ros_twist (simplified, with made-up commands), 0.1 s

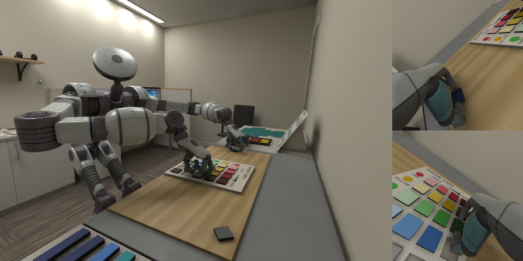R 826 -82 24, 0 0 -100, 99 12 0, 19, tips 24 30 134, 25 84 135, 9 56 79. L 795 396 14, 0 0 -100, -98 22 0, 26, tips 25 -26 133, 25 -91 135, 9 -55 93. Base. Camera 1230 -721 368, -54 82 -19, 83 55 3

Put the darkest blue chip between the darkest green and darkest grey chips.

right_twist: {linear: {x: 0.001, y: 0.001, z: 0.010}, angular: {x: 0.00, y: 0.00, z: 0.00}}
right_gripper: {position: 0.018}
right_thumb: {thumb_x: 0.000, thumb_y: -0.020, thumb_z: 0.005}
right_index: {index_x: -0.005, index_y: 0.020, index_z: 0.005}
right_middle: {middle_x: 0.000, middle_y: 0.000, middle_z: 0.000}
left_twist: {linear: {x: 0.000, y: 0.000, z: 0.000}, angular: {x: 0.00, y: 0.00, z: 0.00}}
left_gripper: {position: 0.015}
left_thumb: {thumb_x: -0.005, thumb_y: -0.038, thumb_z: 0.000}
left_index: {index_x: 0.001, index_y: 0.030, index_z: 0.000}
left_middle: {middle_x: 0.000, middle_y: 0.000, middle_z: 0.000}
cmd_vel: {linear: {x: 0.000, y: 0.000}, angular: {z: 0.00}}
